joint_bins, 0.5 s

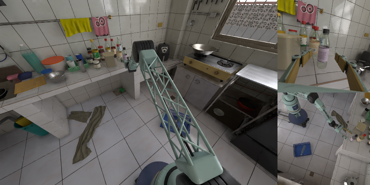R joints -13 69 67 0 -42 0, 1316 293 905, 97 22 -8, 23 -97 0, 105. Torso joints 16. Base. Head -4 44. Camera 62 204 1450, 72 -5 -69, -7 -100 0

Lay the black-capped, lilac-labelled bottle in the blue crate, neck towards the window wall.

128 147 80 128 157 128 127 128 128 128 128 128 128
